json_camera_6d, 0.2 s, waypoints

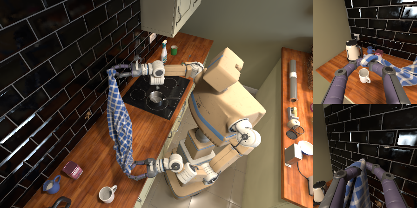R -222 -166 863, -98 8 -17, -17 -76 63, 0, tips 0 -5 146, 0 6 147. L -135 333 842, -96 24 15, -10 -77 63, 0, tips 0 6 147, 0 -9 148. Camera 2165, 3 -64 -77
{"right": {"position": [-0.222, -0.166, 0.863], "rotation": [0.077, -0.644, -0.761, -0.168, -0.761, 0.627], "gripper": 0.000, "thumb": [0.000, -0.005, 0.146], "index": [0.000, 0.006, 0.147]}, "left": {"position": [-0.135, 0.333, 0.842], "rotation": [-0.266, -0.591, -0.761, -0.096, -0.769, 0.631], "gripper": 0.000, "thumb": [0.000, 0.006, 0.147], "index": [0.000, -0.009, 0.148]}}

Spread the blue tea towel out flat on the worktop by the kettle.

{"right": {"position": [-0.204, -0.168, 0.817], "rotation": [0.102, -0.650, -0.753, -0.245, -0.750, 0.614], "gripper": 0.000, "thumb": [0.000, 0.020, 0.130], "index": [0.000, -0.032, 0.120]}, "left": {"position": [-0.133, 0.351, 0.888], "rotation": [-0.311, -0.593, -0.743, -0.044, -0.772, 0.634], "gripper": 0.000, "thumb": [0.000, -0.023, 0.129], "index": [0.000, 0.033, 0.120]}}
